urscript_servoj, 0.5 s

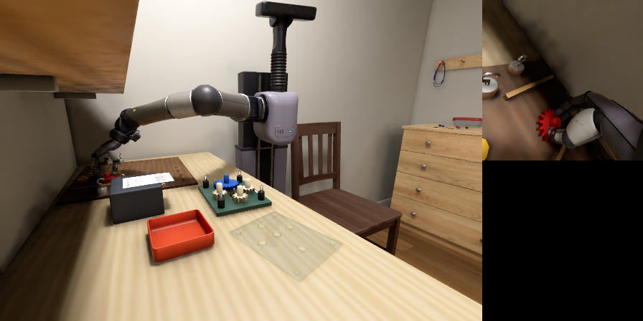R joints 100 38 -85 97 -61 62 110, 127 -671 816, 0 0 -100, 23 -97 0, 22, tips 13 22 104, 20 57 105, 5 57 105, -8 34 55. Torso joints 645. Base. Camera 945 -478 1043, -92 32 -25, 33 95 0
servoj([1.7427, 0.6604, -1.4857, 1.6999, -1.0643, 1.0746, 1.9147])
rq_move(185)
set_thumb([0.013, 0.022, 0.104])
set_index([0.020, 0.057, 0.105])
set_middle([0.005, 0.057, 0.105])
set_ring([-0.008, 0.034, 0.055])
set_torso([0.645])
set_base([0.000, 0.000, 0.0000])

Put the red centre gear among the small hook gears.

servoj([1.7399, 0.6617, -1.4764, 1.7003, -1.0577, 1.0684, 1.9084])
rq_move(217)
set_thumb([0.013, 0.026, 0.104])
set_index([0.020, 0.051, 0.105])
set_middle([0.005, 0.052, 0.105])
set_ring([-0.009, 0.034, 0.055])
